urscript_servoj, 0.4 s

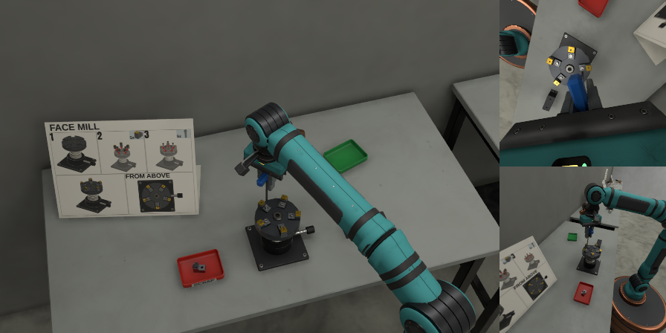R joints -45 -4 85 0 99 73, 442 382 1139, 0 0 -100, 46 89 0, 15. Camera -487 309 2374, 62 8 -78, 10 -99 -2
servoj([-0.7871, -0.0728, 1.4902, -0.0011, 1.7219, 1.2672])
rq_move(220)

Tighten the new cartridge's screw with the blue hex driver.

servoj([-0.7894, -0.0730, 1.4979, -0.0029, 1.7165, 1.2614])
rq_move(255)
